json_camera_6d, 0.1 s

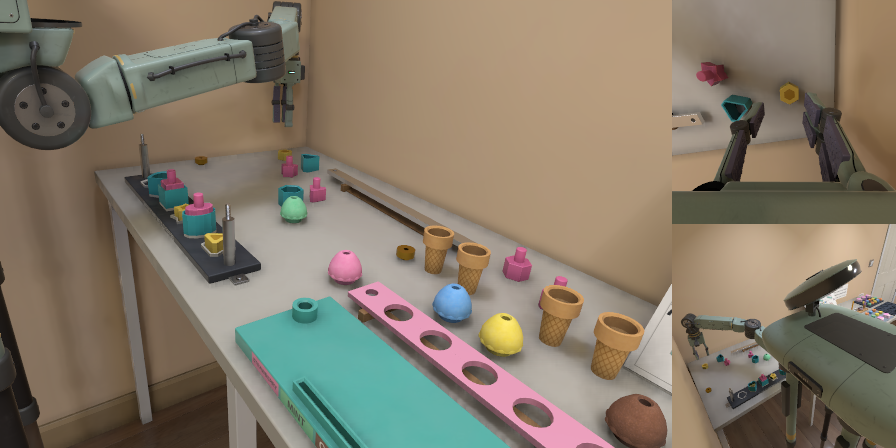R -136 -282 1239, -7 92 39, -42 -38 83, 51. Base. Camera 370, 6 -91 -41
{"arm": {"position": [-0.136, -0.282, 1.239], "rotation": [-0.906, 0.109, -0.409, -0.418, -0.379, 0.826], "gripper": 0.051}, "base": [0.000, 0.000, 0.000]}

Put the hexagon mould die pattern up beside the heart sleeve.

{"arm": {"position": [-0.135, -0.271, 1.259], "rotation": [-0.876, 0.149, -0.459, -0.479, -0.378, 0.792], "gripper": 0.051}, "base": [0.000, 0.000, 0.000]}
